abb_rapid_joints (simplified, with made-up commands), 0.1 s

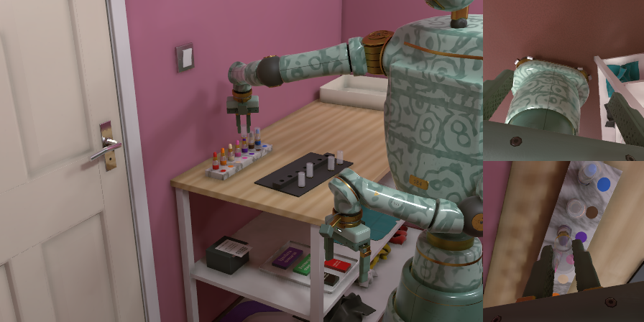R joints 81 43 110 64 -64 -82 39, 173 -770 115, -8 -11 -99, -83 56 0, 21. L joints 26 -5 -44 88 62 -135 97, 385 -5 17, 0 0 -100, 0 -100 0, 110. Torso joints 373. Base. Camera 1239 897 801, -49 -78 -38, -84 55 -4
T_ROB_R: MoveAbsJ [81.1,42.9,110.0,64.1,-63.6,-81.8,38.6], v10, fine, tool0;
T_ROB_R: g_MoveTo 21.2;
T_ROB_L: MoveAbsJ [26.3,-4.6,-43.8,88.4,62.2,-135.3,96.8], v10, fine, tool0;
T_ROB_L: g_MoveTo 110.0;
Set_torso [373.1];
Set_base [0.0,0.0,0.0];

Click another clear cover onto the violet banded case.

T_ROB_R: MoveAbsJ [80.1,43.2,110.8,63.2,-63.5,-81.3,38.9], v40, fine, tool0;
T_ROB_R: g_MoveTo 0.0;
Set_base [0.1,-0.1,0.0];
